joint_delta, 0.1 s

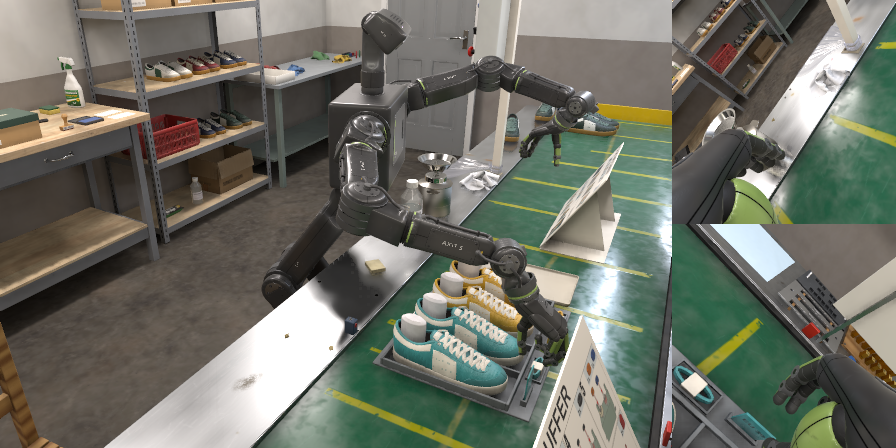R joints 62 78 -76 82 76 -47 15, 487 -531 121, -12 -3 -99, 99 -12 -12, 32, tips 15 22 125, 23 70 125, 4 69 125, -10 40 66, -22 39 60. L joints 108 26 -124 60 110 -113 164, 516 306 263, -2 -2 -100, 76 -65 -1, 94, tips 15 7 124, 21 -101 126, 4 -101 125, -13 -102 121, -28 -99 105. Torso joints 427. Base. Camera 356 -1493 837, -26 87 -43, 96 28 -1

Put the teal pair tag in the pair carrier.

R535516528522511435489500t500501500i500500500m501500500r500500500l500500500 L499499500499500500500501t500500500i500500500m500499500r500500501 B500500500
